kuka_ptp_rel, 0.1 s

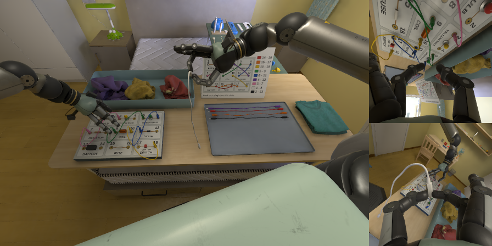R joints 94 75 -87 112 -34 50 122, 497 -167 401, 2 94 -35, 80 20 57, 5, tips 0 -13 128, 23 82 143, 0 10 130, -23 92 138. L joints 100 42 -114 85 -47 25 -29, 633 167 177, 10 -49 -86, 98 19 0, 23, tips 0 21 144, 23 -102 129, 0 -19 147, -23 -100 132. Torso joints 769. Base. Head -19 54. Camera 125 -24 686, 55 -19 -81, -32 -95 0

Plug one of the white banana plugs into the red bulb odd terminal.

R: PTP_REL {A1 -2.65, A2 -0.48, A3 2.55, A4 -0.96, A5 4.68, A6 0.50, A7 9.98}
R: GRIP(0.0)
